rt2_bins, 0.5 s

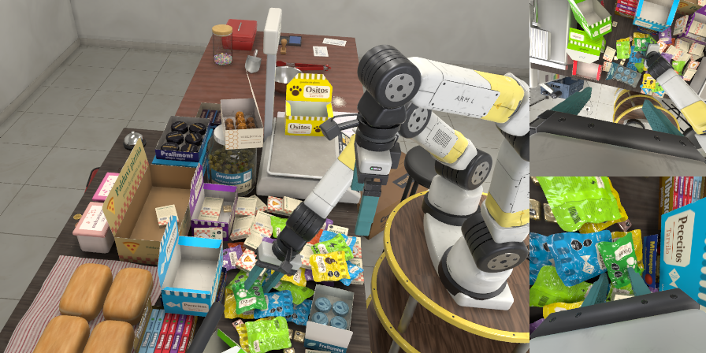R 657 214 35, 42 7 -91, 89 16 42, 44. L 463 348 473, 0 0 -100, 0 -100 0, 110. Camera 600 996 1046, 5 -78 -63, -100 -9 3

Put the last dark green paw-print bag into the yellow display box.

0 128 128 127 128 128 127 246 128 128 128 128 128 128 0
